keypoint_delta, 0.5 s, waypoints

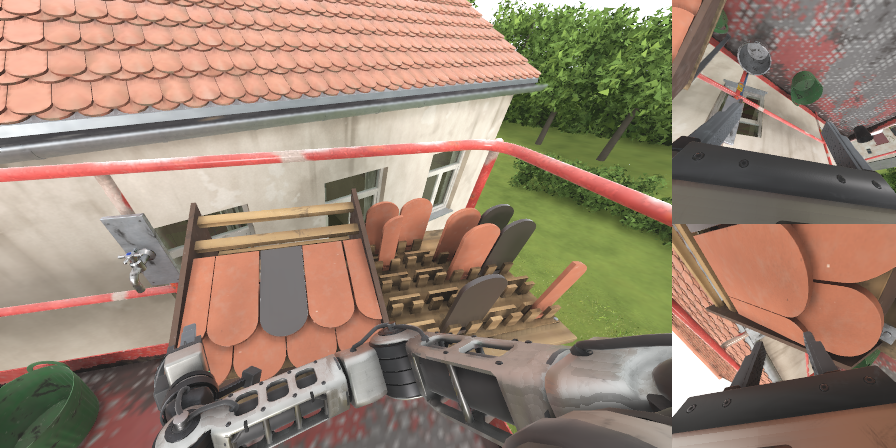R -279 453 207, -52 42 75, 10 90 -43, 52. L -512 190 69, -33 93 18, -74 -13 -66, 110. Base. Head -21 37. Camera 591, 0 61 80, 100 0 0

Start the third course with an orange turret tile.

R639403607538572496554550466 L500500500
